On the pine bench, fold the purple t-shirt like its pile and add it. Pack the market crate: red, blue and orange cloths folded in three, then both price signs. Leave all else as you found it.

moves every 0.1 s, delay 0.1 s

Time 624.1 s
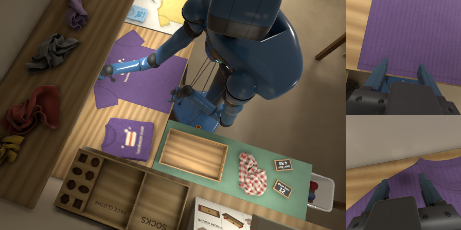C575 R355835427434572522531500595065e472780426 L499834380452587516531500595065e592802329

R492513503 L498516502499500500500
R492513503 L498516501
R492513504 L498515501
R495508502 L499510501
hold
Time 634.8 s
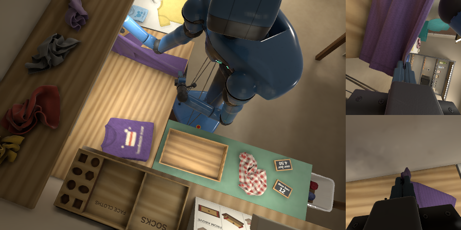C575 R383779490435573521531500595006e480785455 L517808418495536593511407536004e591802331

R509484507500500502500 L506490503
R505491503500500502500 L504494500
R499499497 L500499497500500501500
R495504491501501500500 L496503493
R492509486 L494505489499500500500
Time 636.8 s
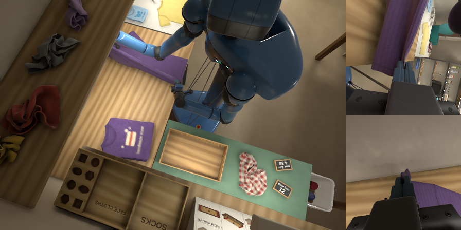C575 R371797471434570526531494595006e482788443 L509817406490547588516414548004e591802334

R493514490 L496508495497499501500
R493514490501500500500 L497508495497499501500
R493514489501500500500 L497508495496500501500
R493514489502500500500 L497508494496500501500
R494514489 L497508494497500501500
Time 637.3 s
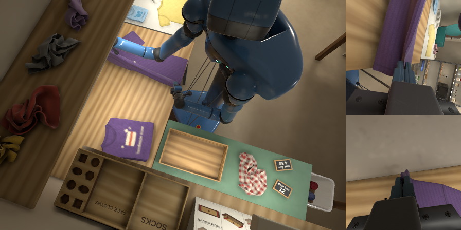C575 R367805465435570528531491595006e481788440 L507822403488552584518417554004e591802334

R494514489501500499500 L497508494496500501500
R493513489501500499500 L497507494496500501500
R493513489502499500500 L497508494496500501500
R494514488502499500500 L496508494496500502500
R494514489 L496508494496500502500
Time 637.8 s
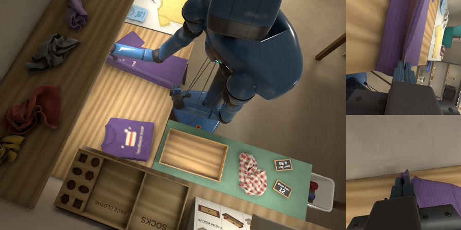C575 R363813459435570530530488594006e479787437 L505827400487558581519422559004e590802335

R494513488501500500500 L497508494496500501500
R494513488502500500500 L497507494496500501500
R494514488 L497507494496500501500
R494514488501500499500 L497508493496500501500
R495514488501500499500 L498508494496500501500
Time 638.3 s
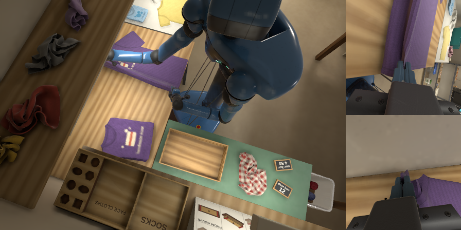C575 R360821453436570532531485594006e477785434 L504831397486563576521426564004e590802335

R495513489502500500500 L498508494496500501500
R496514488502500500500 L497508494496500502500
R495514488502500499500 L497508494497500502500
R495514488 L498508494496500501500
R495513488501500500500 L498508494496500501500
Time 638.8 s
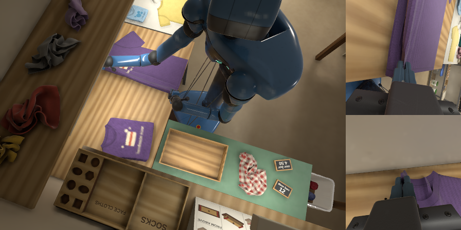C575 R357829446437569535531481593006e473782431 L502836393484567572523431569004e589802335

R495514488502500500500 L497507494496500501500
R495513488502500499500 L497506493496500501500
R495513487 L498505493497500501500
R495512487501500500500 L498505493498500501500
R495513487 L498504494498500501500
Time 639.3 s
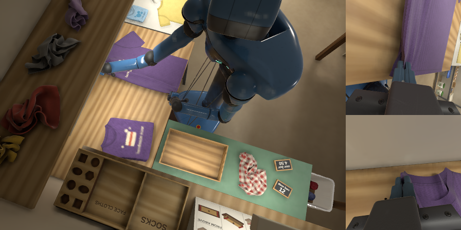C575 R354837439438569537531479593006e467775427 L501839390483572568524436573004e589802336

R496512487501500500500 L498503494498500501500
R498506492 L499502496
R499502497
L500500500
hold
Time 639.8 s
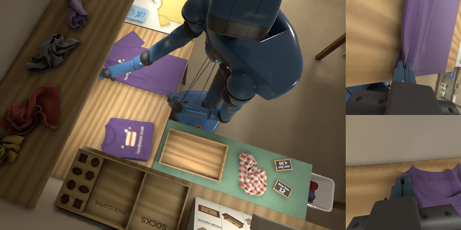C575 R352841435437568538531477592006e462770424 L500841388482573566525438574004e589802336

hold
hold
hold
R499500497498499500500 L499500498
R498499494496499501500 L499500495501500499500
R498499493496500501500 L499500494502499499500
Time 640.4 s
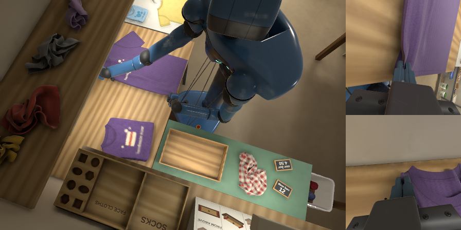C575 R352841434437569536530479593006e462770425 L500841387482572567525438574004e589802336

R498500492496500501500 L498500494502499499500
R497500492495500502500 L498500494
R497500492495500502500 L498499494501500499500
R497500493495500501500 L498499494502500499500
R498499493496499501500 L499500494
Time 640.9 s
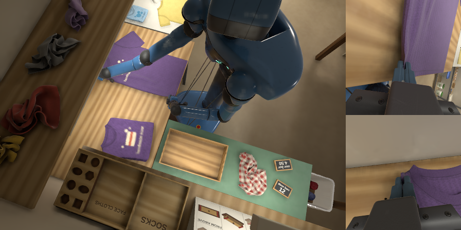C575 R351841430435570530531488594006e462770424 L498840384483570569523435572004e588803337

R499500496 L500500496501500500500
R500500498499500500500
hold
hold
hold
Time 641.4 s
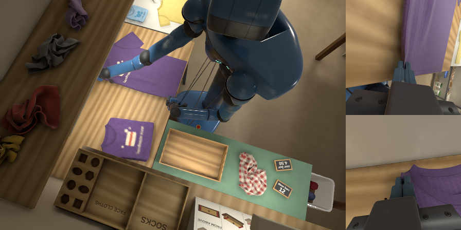C575 R350841428435571527530491595006e462770424 L498840382483569570523433571004e588803337

L500500500
hold
R500500500500500500520 L500500500500500500522
hold
hold
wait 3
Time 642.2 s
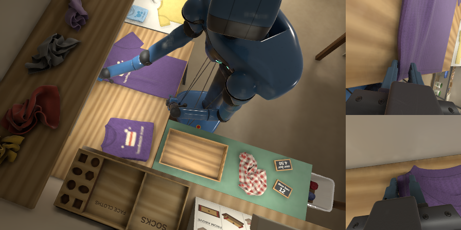C575 R350841428435571527530491595026e462769424 L498841382483569570522433571026e588803337

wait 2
R502495493500500500503 L498494491500500500503
R503491486500500500506 L495489483500500500506
R505489485 L495488482
R506488488500500500511 L495488486500500500511
R508488492 L496488490498501500500
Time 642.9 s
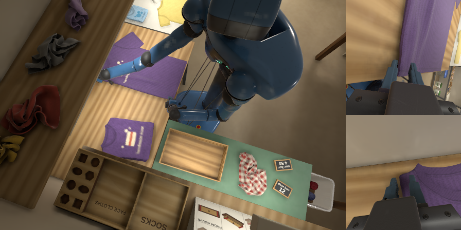C575 R352837423435571527530491595029e466774422 L496836376483569570522433571037e586803338

R509486495499500501507 L497489493495501501505
R510486496498500501500 L497489494494500501500
R510485496498500501505 L497489495494500501506
R510484495498500500500 L497489495493501502500
R511484495498500500506 L497490496493501502506
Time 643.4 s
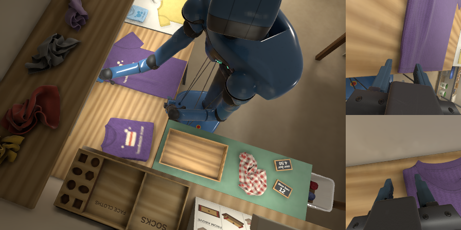C575 R357829420434571525530494595048e474782422 L494830372482575564524441577048e583803338

R511483496498500501500 L496490496494500501500
R512483497498500500506 L496490497494500501505
R512481498498501500500 L496490498494501501500
R512481498498501501505 L496489499494501501506
R513481499 L495490499493501501500
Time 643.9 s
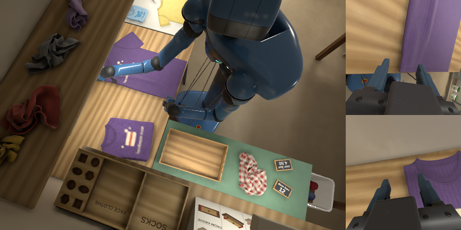C575 R364819418434572523531498595065e480786423 L492825370481582554527451583065e578803338

R513481499499500500500 L495491500494500502500
R508488500 L498494500497500501500
R502496500499500500500
hold
hold
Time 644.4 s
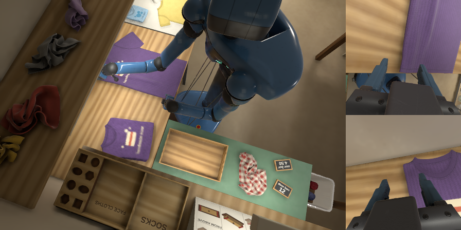C575 R368813418434572521531500595065e483788424 L491821370480585549528457586065e576803338

R500499500
hold
R508499492500497499500 L495499494498497501500
R521500477500493497500 L486497482494493502500
R530500466500490495500 L481495473493489503500
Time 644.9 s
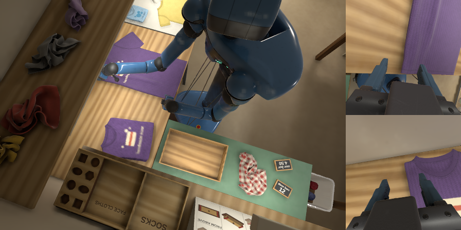C575 R372813413434573518526500597065e486790423 L488821367476587544524461589065e575803338

R533499464500489495500 L480493470493488503500
R535499467500488495500 L482493470492488503500
R537499470500488495500 L483493469492488503500
R538498472499488495500 L485492469492488503500
R540498474500487495500 L487490468492487503500
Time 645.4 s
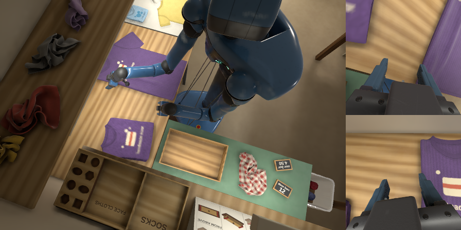C575 R392812396439579503504499600065e497795421 L478817350464590525504475597065e570803337

R541497475500487495500 L488489468493487503500
R542497475500487495500 L488489467493487503500
R542496477500486495500 L489488466493487503500
R543496478500486495500 L490487467493487504500
R543495479501486496500 L491487467492487504500
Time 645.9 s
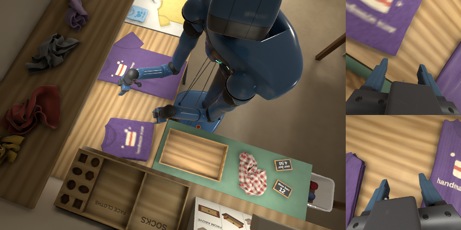C575 R415810383447584489478499598065e508799422 L472811331455589503481487597065e565802336

R544494482501485496500 L492486468493487503500
R545494485501485496500 L494485468493487503500
R546494488501485496500 L496485467493487503500
R547493490501484496500 L498484466494487504500
R548492492501484496500 L500482466494487504500
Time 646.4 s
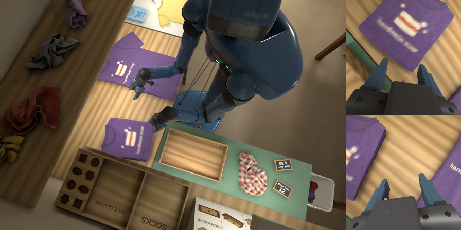C575 R439807375457587477451499587065e518802426 L469803313451585480458497591065e560801335

R537494495501488497500 L501487474495490503500
R518497498 L501494488497495501500
hold
hold
hold
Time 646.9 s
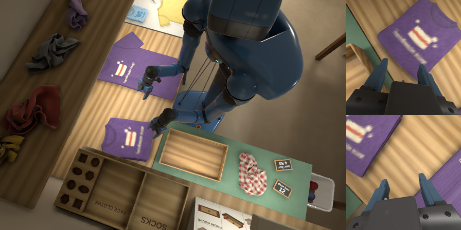C575 R449805374462588474443500582065e522802428 L469799306452583472450500586065e559801334

L500500500
hold
B500500497
B500500490
B501501482
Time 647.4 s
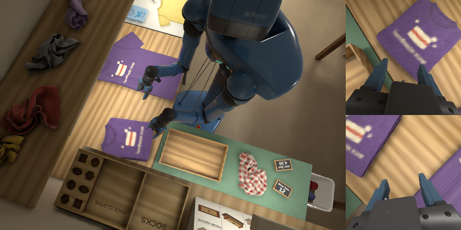C575 R449805375461589474444500583065e522802428 L468799307451583472451500587065e558801334

B501501475
B501501468
B501501461
B502501455
B502501449
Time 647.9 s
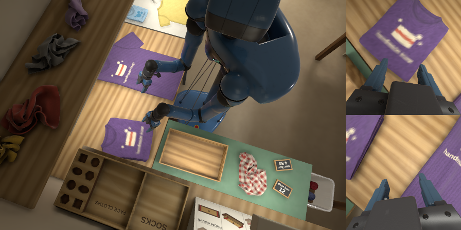C575 R447805391458589479455500589065e526802434 L457799321448583479463500593065e549801336

B502502443
B502502438
B502502434
B502502429
B503502425
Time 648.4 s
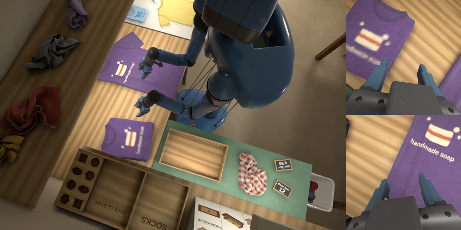C575 R449805420455589490478500598065e536802442 L442799350444583492486500599065e535801342

B503502423
B503502420
B503502419
B503503418
B503503417
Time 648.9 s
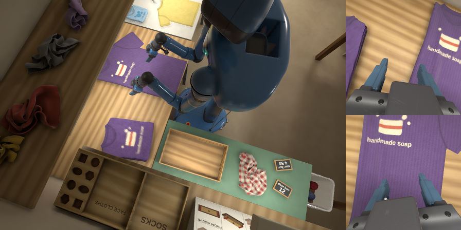C575 R461805455454589504509500600065e551802449 L433799390445583509517500599065e520801354

B503502418
B503502419
B502502420
B503502422
B503502425
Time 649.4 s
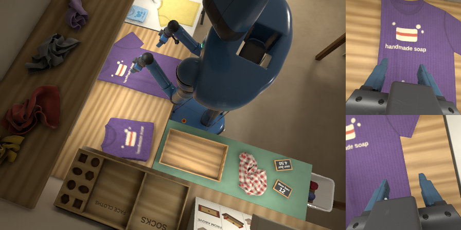C575 R484805484457589518539500592065e568802452 L437799432450583526546500589065e509801371

B502502429
B502502433
B502502438
B502502443
B502501448
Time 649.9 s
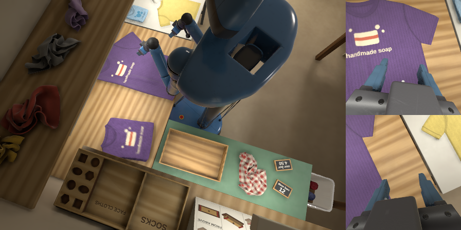C575 R508805502463589528560500580065e581802450 L450799462458583537567500574065e504801386

B502501454
B501501461
B501501468
B501501474
B501501481
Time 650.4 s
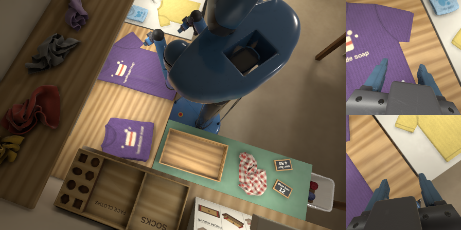C575 R524805509467588533571500570065e589802447 L460799478464583543577500564065e503801395

B500501489
hold
hold
hold
R500497500 L500497500
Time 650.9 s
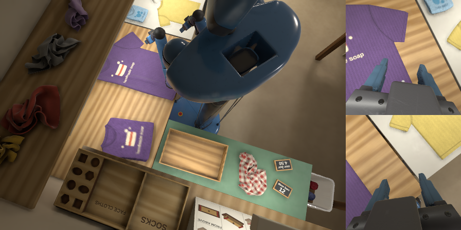C575 R526805510468588534572500569065e590802446 L462799480465583544578500562065e503801396

R500492500e500492500 L500491500e500492500
R500487500e501485499 L500487500e500485499
R500487500e501486499 L500488500e501486498
Re501493500 L501494499e500493499
hold
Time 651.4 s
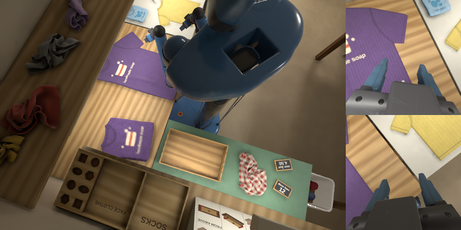C575 R526800510468589534572500569065e590797446 L462794480465583544578500562065e503796396

R500500500
R500499500
hold
R500500499 L498500500
R496503492499498499500 L488504505500497501500
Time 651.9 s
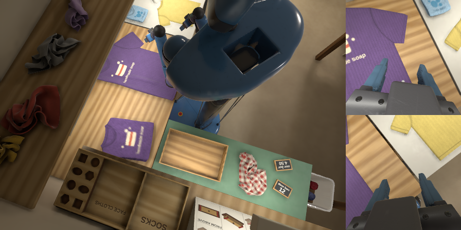C575 R525800510468588534572500569065e590797446 L462795480465583544578500562065e503796396

R491508484498496498500 L477508510501494501500
R489510481497496497500 L472510512501493501500
R490510480497495497500 L470511512501494502500
R491510480497495498500 L471511512502494502500
R492511480497495498500 L472511511502493502500
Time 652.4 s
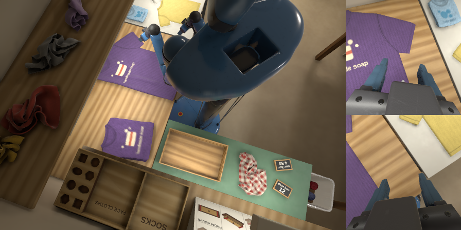C575 R520805500470591527567500575065e590797444 L447800487458581541570501571065e499795401

R492510480497495498500 L473510511501493502500
R491510479497495498500 L472511510501493501500
R491510479497496497500 L472512511502493501500
R492510479497496497500 L472512510501493502500
R493510479497495497500 L471511509501494502500
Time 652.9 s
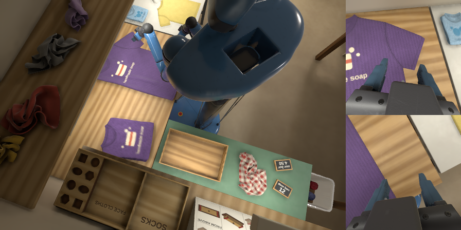C575 R516811489473594520560501580065e591798442 L431807492450579536560501580065e494792406

R495510479497495497500 L471511507501495502500
R496510478497495497500 L470511504501495502500
R497510477497495497500 L470512502502494502500
R497510477498495497500 L469512501502494502500
R498510477498495497500 L469513500501494502500
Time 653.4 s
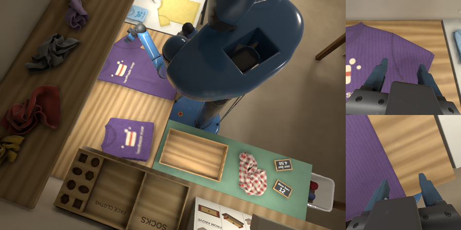C575 R513817476477596513552501585065e592798441 L414814495444577532551501586065e488789411

R498510477497495496500 L470512499501494502500
R499510477497495496500 L470512498501495502500
R500510477498495497500 L470512496501495502500
R501510476498495496500 L469512494501495502500
R503509475498494496500 L468512492501496502500
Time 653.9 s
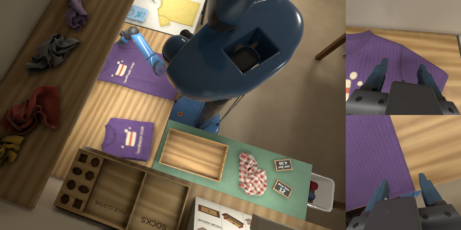C575 R513823463483598507544501590065e593798439 L397821493439574527542501591065e481786414

R504509474499494496500 L467512489501496502500
R505509474499495496500 L468512488502495502500
R505509475498495496500 L470512489502495502500
R505511477498495496500 L473513491501496501500
R504513480498495496500 L477514495501496501500
